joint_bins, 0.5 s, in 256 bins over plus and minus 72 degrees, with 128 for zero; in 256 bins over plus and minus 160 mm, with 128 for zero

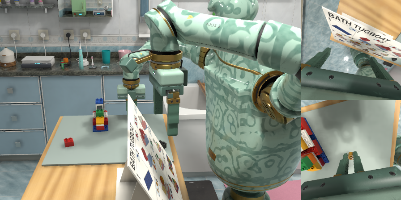R joints 104 75 -104 127 -125 99 -60, 376 -326 69, 0 0 -100, -99 14 0, 14. L joints 158 54 -127 108 164 -117 84, 405 295 314, -1 1 -100, 0 -100 -1, 110. Torso joints 315. Base. Camera 591 967 619, -21 -91 -35, -98 22 0

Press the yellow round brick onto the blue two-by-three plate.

143 115 132 87 135 148 86 16 128 128 128 128 128 128 128 255 128 128 128 128
